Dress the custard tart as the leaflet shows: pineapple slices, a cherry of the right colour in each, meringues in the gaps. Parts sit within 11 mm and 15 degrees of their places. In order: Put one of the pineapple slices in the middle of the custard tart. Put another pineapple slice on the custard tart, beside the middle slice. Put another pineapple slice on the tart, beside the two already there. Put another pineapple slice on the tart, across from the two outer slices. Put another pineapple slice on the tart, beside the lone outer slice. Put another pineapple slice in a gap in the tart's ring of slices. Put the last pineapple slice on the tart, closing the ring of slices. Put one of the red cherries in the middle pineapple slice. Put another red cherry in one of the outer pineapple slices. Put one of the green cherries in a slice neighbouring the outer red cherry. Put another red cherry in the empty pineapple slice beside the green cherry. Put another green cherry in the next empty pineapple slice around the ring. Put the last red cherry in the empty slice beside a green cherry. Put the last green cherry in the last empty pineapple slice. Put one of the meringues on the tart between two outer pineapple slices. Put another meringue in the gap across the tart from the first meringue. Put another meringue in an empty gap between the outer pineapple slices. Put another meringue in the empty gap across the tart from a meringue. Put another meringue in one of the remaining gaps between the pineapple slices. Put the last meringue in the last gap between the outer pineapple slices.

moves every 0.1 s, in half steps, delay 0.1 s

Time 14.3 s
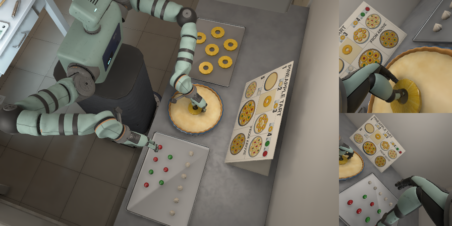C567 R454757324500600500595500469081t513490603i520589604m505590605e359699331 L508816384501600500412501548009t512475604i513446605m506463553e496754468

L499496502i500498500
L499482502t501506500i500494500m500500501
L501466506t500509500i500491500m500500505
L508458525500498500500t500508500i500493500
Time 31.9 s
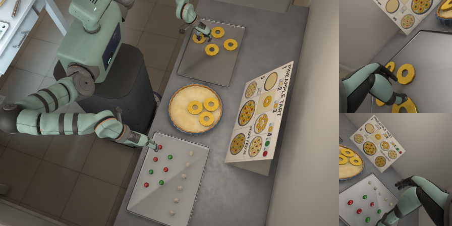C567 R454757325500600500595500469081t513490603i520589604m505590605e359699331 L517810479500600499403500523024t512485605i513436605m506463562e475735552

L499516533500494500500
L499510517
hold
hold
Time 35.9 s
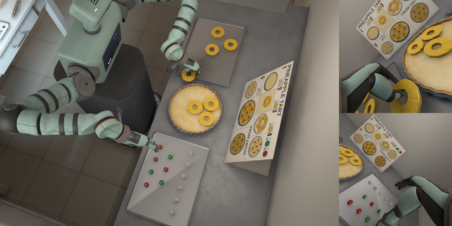C567 R454757324500600500595500469081t513490603i520589604m505590605e359699331 L502806426500600500402500517008t512475604i513447605m506462553e501743499

L475506407
L479508421
L486512445
L492514468
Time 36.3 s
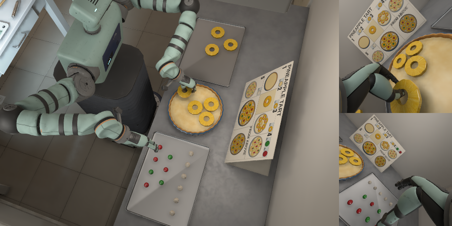C567 R454757324500600500595500469081t513490603i520589604m505590605e359699331 L497808403500600501402500517008t512475604i513447605m506462553e499745477

L497510487
hold
hold
hold
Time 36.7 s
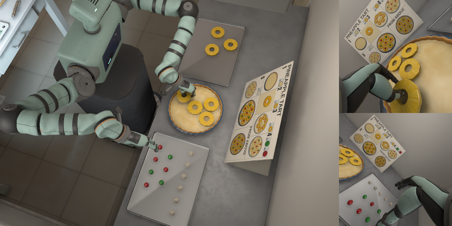C567 R454757324500600500595500469081t513490603i520589604m505590605e359699331 L496810400500600500402500518008t512475604i513447605m506462553e498747472

hold
hold
hold
L499496504
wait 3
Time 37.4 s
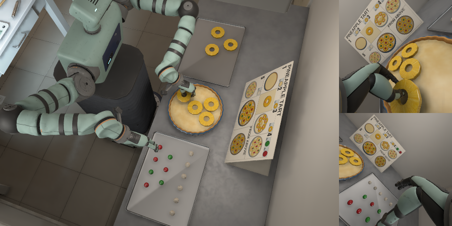C567 R454757324500600500595500469081t513490603i520589604m505590605e359699331 L496810400500600500402500518008t512475604i513447605m506462553e498747473

L499510502
L499522502
L499522502
L499516502
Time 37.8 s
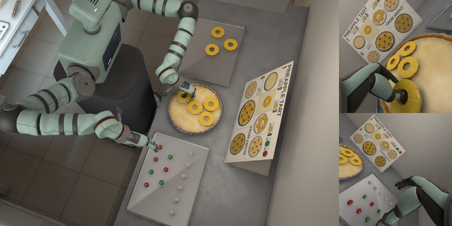C567 R454757324500600500595500469081t513490603i520589604m505590605e359699331 L496814400500600500402500518008t512475604i513447605m506462553e498749472

L499508502
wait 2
L499498502t501491498i501509498
Lt500497499i500503499
Lt500501500i500499500
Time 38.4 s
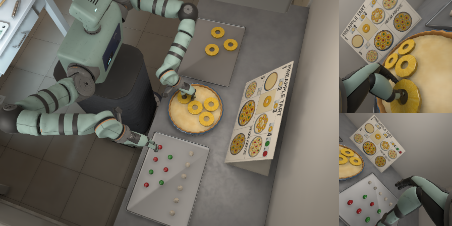C567 R454757324500600500595500469081t513490603i520589604m505590605e359699331 L496816400500600500402500518008t512475604i513447605m506462553e498751472

Lt500501500i500498500
Lt500502500i500498500
L497496503t500502500i500498500
L497482503t500506500i500494500m500500501
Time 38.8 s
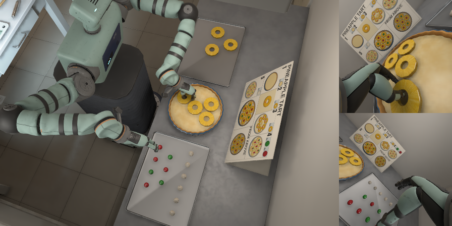C567 R454757324500600500595500469081t513490603i520589604m505590605e359699331 L496816400500600500402500518012t512477604i513445605m506462553e498751472

L501466506t500508500i500491500m500501504
L511460524500504500500t501507500m500502506
L524462550500506500500m500501506
L538472574500508500500m499500505
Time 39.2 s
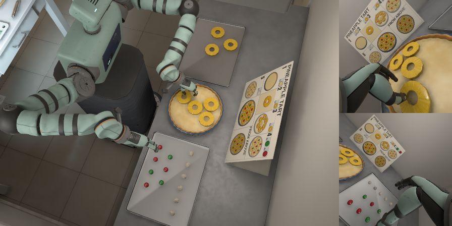C567 R454757324500600500595500469081t513490603i520589604m505590605e359699331 L498810404500600500402500520022t512485604i513437605m506464557e499748475

L546482589502510501500m499500504
L550490594502510501500
L548494596500510500500
L548498596500510500500
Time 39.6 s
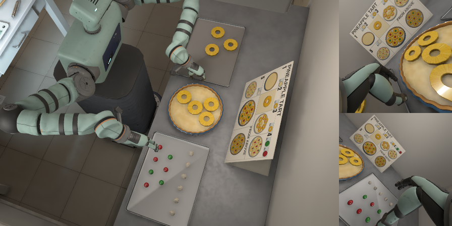C567 R454757325500600500595500469081t513490603i520589604m505590605e359699331 L508806423500600500404500527024t513486604i513436605m505464562e501745497

L550502597500510500500
L550504597500510500500
L548506596500508500500e464486592
L550510594500508500500e461484579
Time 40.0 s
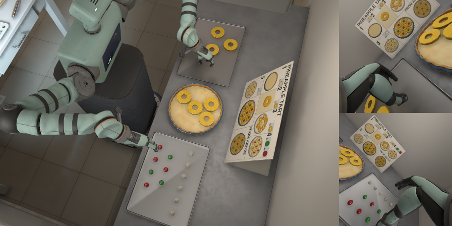C567 R454757325500600500595500469081t513490603i520589604m505590605e359699331 L518807441500600500406500533024t513486604i513436605m505464562e496744522

L548514593500510500500
L543516584500510500500
L537518571501508498500
L525518551
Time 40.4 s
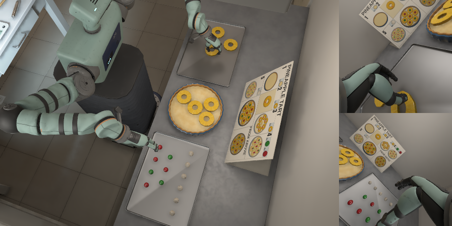C567 R454757325500600500595500469081t513490603i520589604m505590605e359699331 L530811463500600500409500541024t513486604i513436605m505464562e487742538

L513518531500502500500
L506510515500502500500
hold
hold
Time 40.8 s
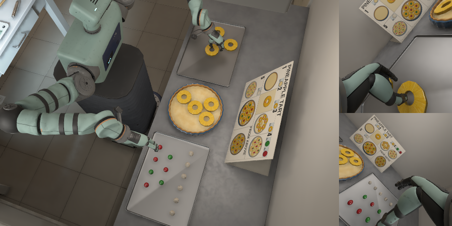C567 R454757325500600500595500469081t513490603i520589604m505590605e359699331 L533815469500600500410500543024t513486604i513436605m505464562e484742542

hold
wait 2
L497498497
hold
hold
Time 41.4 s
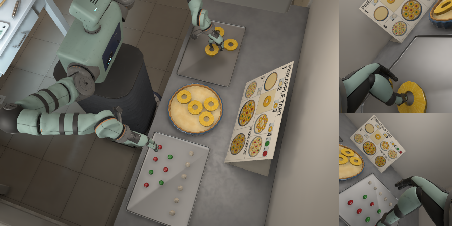C567 R454757325500600500595500469081t513490603i520589604m505590605e359699331 L533815468500600500409500543024t513486604i513436605m505464562e485742542

hold
L500510500t500495500i500505500
L502522501
L500522503t500495500i500505500
L499518502t500496500i500505500
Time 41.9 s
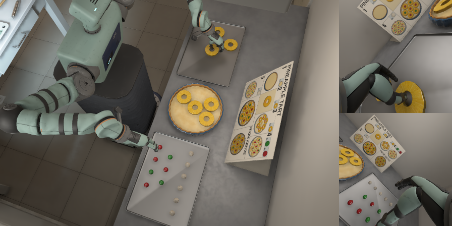C567 R454757325500600500595500469081t513490603i520589604m505590605e359699331 L533817468500600500410500543019t513483605i513439605m505464562e485744541

Lt500496500i500505500
Lt500496500i500505500
Lt500496500i500505500
Lt500496500i500505500
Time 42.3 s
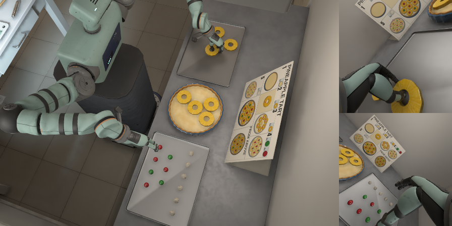C567 R454757325500600500595500469081t513490603i520589604m505590605e359699331 L533820468500600500409500543012t513478605i513443605m505464562e485745541

Lt499500500i500502500
Lt500496499i501505499
Lt500491497i501510497m500500498
L499496502t501487496i502513496m501500497
L499482502
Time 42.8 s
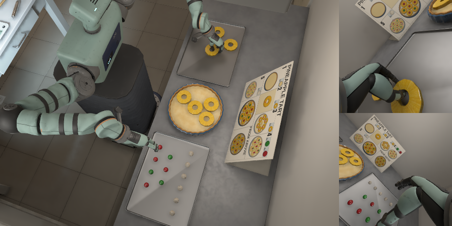C567 R454757325500600500595500469081t513490603i520589604m505590605e359699331 L533820468500600500409500543010t513477605i513445606m505464562e485745541

L497466497t501488497i502513496m500500497
L486458479500502500500m500500497
L477456455500506500500
L464462430500508500500m500500497e526488465
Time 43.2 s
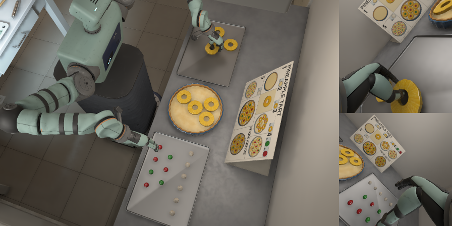C567 R454757325500600500595500469081t513490603i520589604m505590605e359699331 L532814466500600500410500543008t513476604i513447605m505464558e485743541

L456472415500508500500
L453478408502508501500
L450482406499508502500m500500498
L450486406499508502500
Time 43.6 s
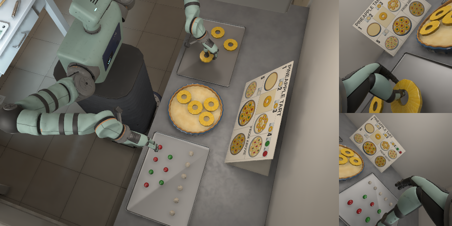C567 R454757325500600500595500469081t513490603i520589604m505590605e359699331 L525809451500600500412500548008t513476604i513447605m505464555e492742531

L452488407500508500500
L452490407500508500500
L450492406498508499500m500499499e523506408
L449492407498508499500
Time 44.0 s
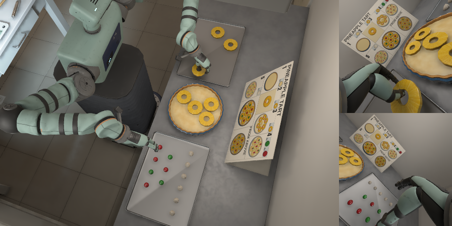C567 R454757325500600500595500469081t513490603i520589604m505590605e359699331 L513806428500600501416499553008t513476604i513447605m505464554e499745513

L451494408500508500500
L452496407499508502500
L451498408497508500500
L451500408498508499500
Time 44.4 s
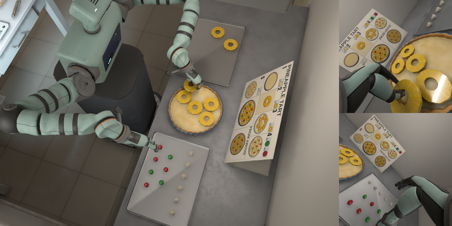C567 R454757324500600500595500469081t513490603i520589604m505590605e359699331 L502806407499600501419499558008t513476604i513447605m505463553e501747492

L452502410498508499500
L457504419498508499500
L463508431497506500500
L475512451497504500500t502488496i501511496
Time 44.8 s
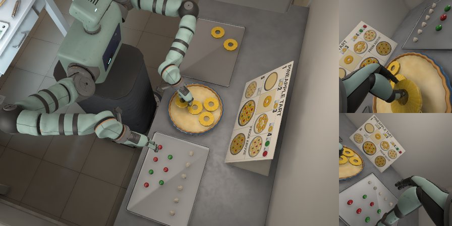C567 R454757324500600500595500469081t513490603i520589604m505590605e359699331 L492807387500600501422499563008t513476604i513447605m505463553e498749472

L484514472
L492508488498502499500
hold
hold
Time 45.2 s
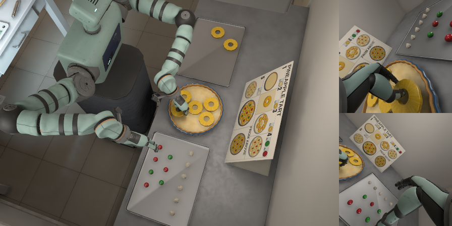C567 R454757324500600500595500469081t513490603i520589604m505590605e359699331 L488810379500600500424500565008t513475604i513447605m506463553e495752464

hold
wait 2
L499498504
L501498506
hold
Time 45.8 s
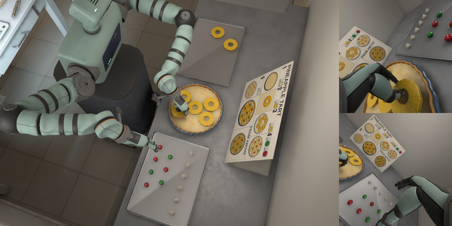C567 R454757324500600500595500469081t513490603i520589604m505590605e359699331 L488810379500600500424500565008t513475604i513447605m506463553e495752464

hold
hold
L499508502e498502496
L499520502
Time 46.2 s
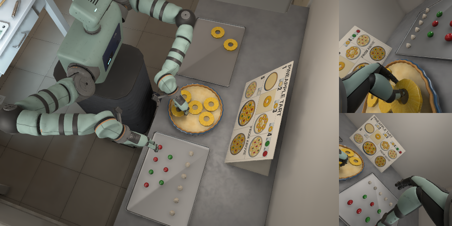C567 R454757324500600500595500469081t513490603i520589604m505590605e359699331 L489811379500600500424500565008t513475604i513447605m506463553e495753464

L499522502
L497518503
L497508503
hold
